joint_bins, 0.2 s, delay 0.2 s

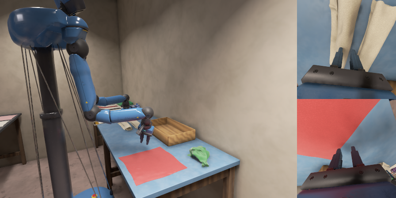R joints 18 1 93 19 -100 -66, 426 -254 83, 1 34 -94, -76 61 22, 30. L joints 18 7 84 0 -91 -106, 460 339 61, 0 0 -100, 100 4 0, 26. Torso joints 787. Base. Camera 83 -1223 541, 36 92 -17, 93 -37 -4

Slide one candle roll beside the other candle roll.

128 128 128 128 128 128 83 128 129 125 128 130 128 57 128 128 128 128
